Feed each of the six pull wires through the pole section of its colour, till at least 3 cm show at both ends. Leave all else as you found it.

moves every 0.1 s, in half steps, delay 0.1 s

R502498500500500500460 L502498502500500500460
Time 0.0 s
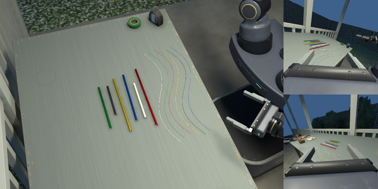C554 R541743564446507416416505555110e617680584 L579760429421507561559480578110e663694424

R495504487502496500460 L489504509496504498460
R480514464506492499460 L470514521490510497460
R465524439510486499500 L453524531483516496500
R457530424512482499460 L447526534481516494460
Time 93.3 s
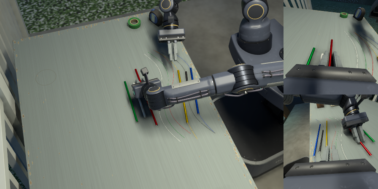C554 R530783503507554416400500492008e571701591 L494797488473554580595500532017e587750451

hold
L502504498500498500497
hold
L500504498498500500497
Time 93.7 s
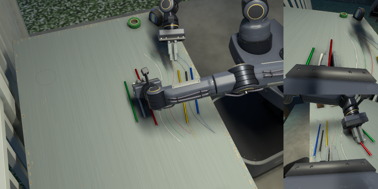C554 R530783503507554416400500492008e571701591 L495797488473554580595500532011e587750451

hold
L502504498498500500497
hold
hold
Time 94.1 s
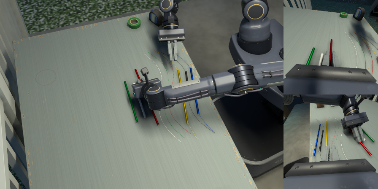C554 R530783503507554416400500492008e571701591 L494797488473554580595500532008e587750451

hold
L502500498
L505478491
R504498496502498500500 L510454483498498500500
R506500479508494503500 L528450463500494500500
R508504461515490508500 L548470444500490500500
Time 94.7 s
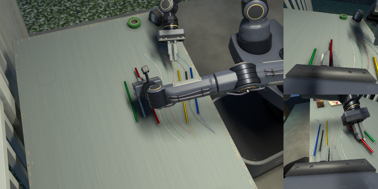C554 R530784503508555417400500491008e571701591 L495793486473555579595500532008e588746450

R508508441521486512500 L564486427500486500500
R508508429528482513500 L574494420500484500500
R508508423532480513500 L575498417500484500500
R507508421532480515500 L575500417500484500500e563444453
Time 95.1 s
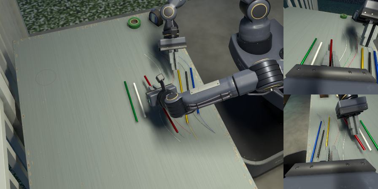C554 R531785490512569428402495479008e568699581 L508789470464554576591500543008e599728437

R509510421532480515500 L575498415500484500500e564452457
R510510422532482515500 L575500417500486498500
R508508423532482515500 L573500418500486498500
R505506421532480515500 L575500417500484500500
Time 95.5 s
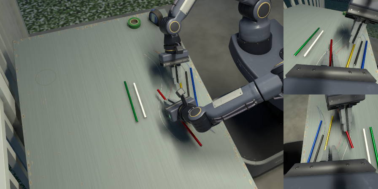C554 R532788473513584448407492464008e567699561 L523789453456554571585500552008e613717427

R506508423532480515500 L575500417500484500500
R506508425532480515500 L575500417498484500500
R506506425530480515500 L573500418500484500500
R504506425530480515500 L572500420500486500500
